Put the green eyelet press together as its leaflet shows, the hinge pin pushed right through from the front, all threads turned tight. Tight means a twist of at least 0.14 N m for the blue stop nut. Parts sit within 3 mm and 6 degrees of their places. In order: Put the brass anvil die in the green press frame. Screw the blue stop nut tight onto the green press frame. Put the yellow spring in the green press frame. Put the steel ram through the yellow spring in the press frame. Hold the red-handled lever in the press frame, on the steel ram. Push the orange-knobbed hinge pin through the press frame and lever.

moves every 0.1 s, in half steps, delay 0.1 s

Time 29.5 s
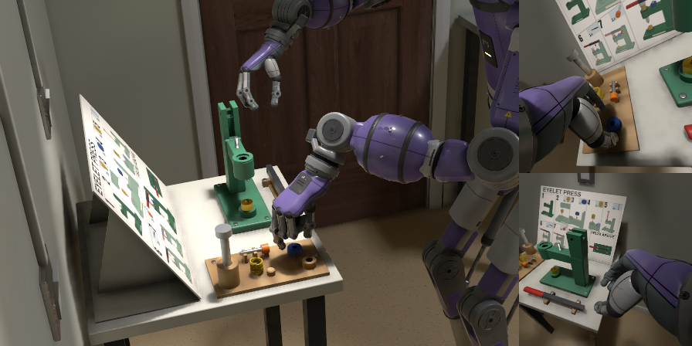C529 R489687662511588455403500475030t515525625i521569625m504570625r488570622e561649742 L501717569500600500583500556028t515483624i515424625m506457574r490460566e589669548

L498514502
L498520502t500495500i500505500
L498522502t500496500i500505500
L500520500500498500500t500496500i500505500
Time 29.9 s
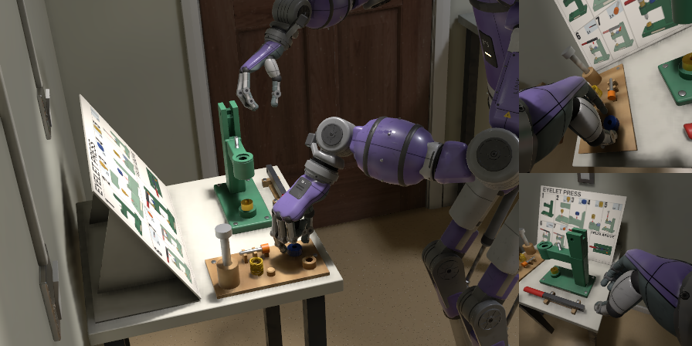C529 R489687662511588455403500475030t515525625i521569625m504570625r488570622e561649742 L500720569500600500583500556021t515478624i515429625m506457574r490460566e589670548

L500512500t500496500i500505500
L500506500t500496500i500505500
Lt500496500i500505500
Lt500496500i500506500
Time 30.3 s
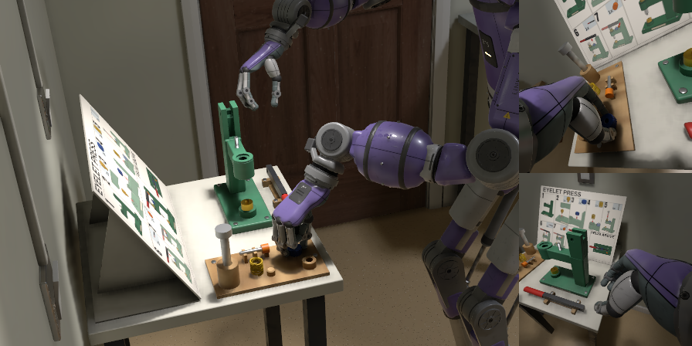C529 R489687662511588455403500475030t515525625i521569625m504570625r488570622e561649742 L500722569500600500582500557014t515474624i515433626m506457574r490460566e589670549

Lt500499500i500502500
Lt501495499i501506498
L502502500t501491498i502510497m500500497r500500497
L502494502t501489497i502512496e497494492
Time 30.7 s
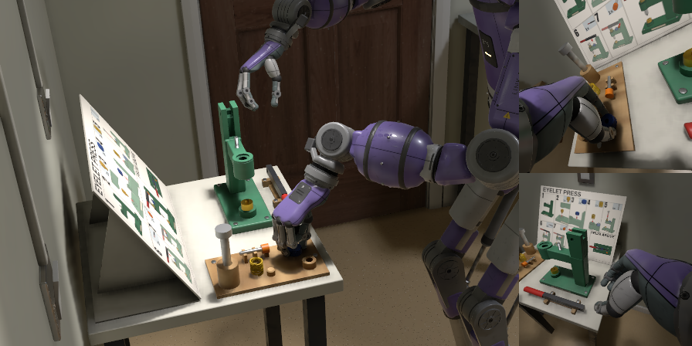C529 R489687662511588455403500475030t515525625i521569625m504570625r488570622e561649742 L500722569500600500582500557013t515473625i515434626m506457574r490460566e589670549

L500482504t501489497m500500497r500500497
L491460511500504500500t501488497i501512497m500500497r500500497
L485440521500506500500i501511497m500500497
L477426537500508500500m500500497r500500497
